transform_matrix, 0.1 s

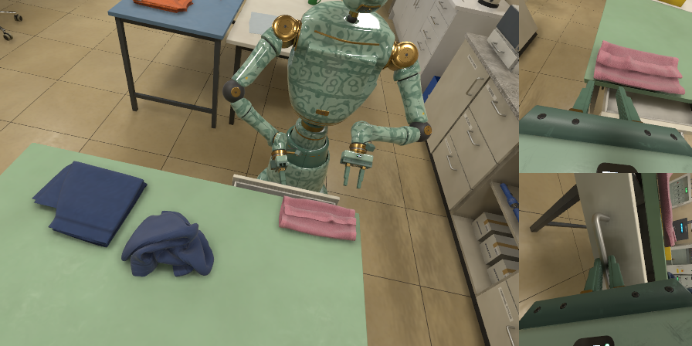R 458 -109 718, 83 31 -46, 48 0 87, 12. L 523 133 883, 81 0 -58, -1 -100 -2, 40. Base. Camera 1368 -222 1756, -68 0 -74, -15 98 14
right matrix: -0.275 0.484 0.830 0.458 0.950 0.004 0.313 -0.109 0.148 0.875 -0.461 0.718; gripper: 0.012
left matrix: 0.581 -0.011 0.814 0.523 -0.019 -1.000 0.000 0.133 0.813 -0.015 -0.581 0.883; gripper: 0.040
base: 0.000 0.000 0.000

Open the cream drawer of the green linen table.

right matrix: -0.289 0.490 0.822 0.427 0.945 0.010 0.326 -0.107 0.151 0.872 -0.466 0.718; gripper: 0.000
left matrix: 0.580 -0.010 0.815 0.522 -0.019 -1.000 0.000 0.133 0.814 -0.016 -0.580 0.884
base: 0.000 0.000 0.001
